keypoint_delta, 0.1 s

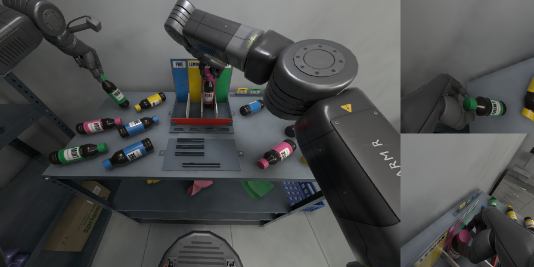R 38 241 525, -7 95 30, 96 -1 28, 13, tips 17 27 124, 16 65 125, 7 45 63, -10 43 56, -22 42 51. L -389 235 514, 0 100 0, 29 0 -96, 13, tips 15 -28 124, 15 -65 125, 6 -45 62, -10 -43 56, -22 -42 51. Base. Head 2 40. Camera 1292, 0 74 67, 100 0 0

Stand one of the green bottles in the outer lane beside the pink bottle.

R500503500495501498504501501t500499500i500501500m500500500r500500500l501499500 L500499500497500512504500488t502484496i502516496m500501501r500500500l500500500
